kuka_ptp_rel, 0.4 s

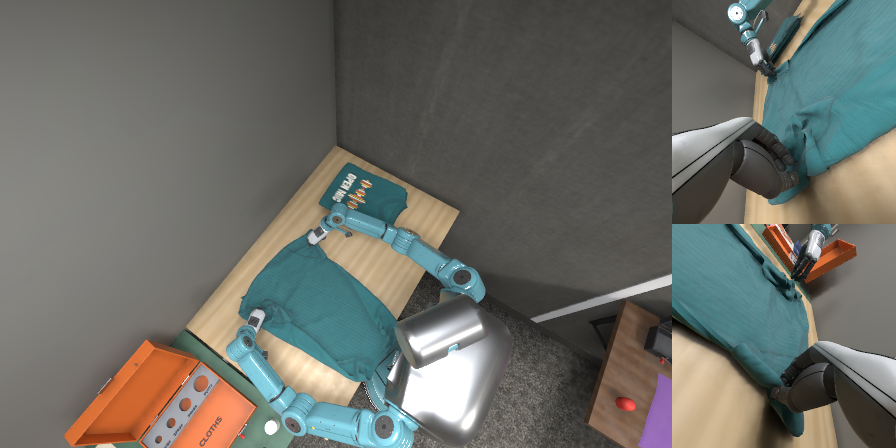R joints 65 21 -33 62 62 -71 -55, 674 -188 29, 19 -8 -98, 39 92 0, 0, tips 19 46 123, 19 61 123, 4 49 126. L joints 66 27 -32 66 68 -76 -62, 663 221 58, 23 7 -97, -29 96 0, 9, tips 15 -35 123, 21 -59 125, 4 -60 125. Torso joints 215. Base. Camera 279 205 1385, 25 -34 -91, -83 -55 -2

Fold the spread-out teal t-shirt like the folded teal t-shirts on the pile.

R: PTP_REL {A1 -0.03, A2 0.03, A3 0.01, A4 0.07, A5 0.01, A6 -0.01, A7 0.02}
L: PTP_REL {A1 -0.77, A2 -2.46, A3 -1.01, A4 -2.07, A5 -1.58, A6 2.60, A7 -0.38}
L: GRIP(12.4)
